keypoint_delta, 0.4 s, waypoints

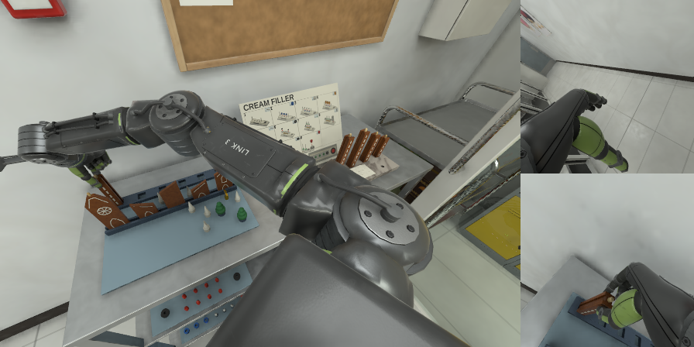R -481 428 392, -1 100 -1, -45 0 89, 10, tips 15 27 124, 15 61 126, 6 44 70, -10 40 61, -21 40 55. L -491 311 -310, -1 100 0, 99 1 -10, 96, tips 15 12 123, 21 -106 124, 4 -106 125, -13 -107 122, -28 -104 102. Base. Head -52 46. Camera 566, 0 72 70, 100 0 0

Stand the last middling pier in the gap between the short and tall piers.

R500491500495501509504501491t501513497i502488496m500500496r500501496l500500498 L500500500 B500500500
